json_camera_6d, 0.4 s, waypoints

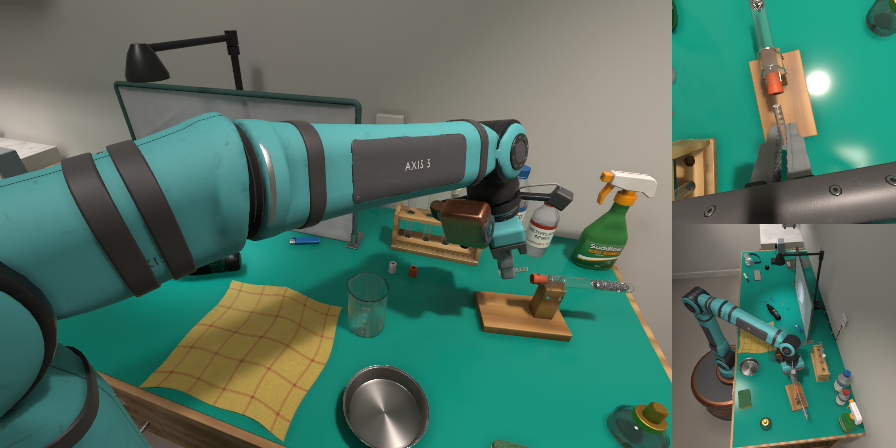R 294 77 575, 36 80 47, -15 55 -82, 8. Camera 1362, 0 -83 -56
{"arm": {"position": [0.294, 0.077, 0.575], "rotation": [0.922, -0.227, -0.315, -0.146, 0.550, -0.823], "gripper": 0.008}}

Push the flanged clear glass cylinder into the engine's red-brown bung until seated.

{"arm": {"position": [0.299, 0.091, 0.584], "rotation": [0.922, -0.226, -0.314, -0.146, 0.549, -0.823], "gripper": 0.008}}
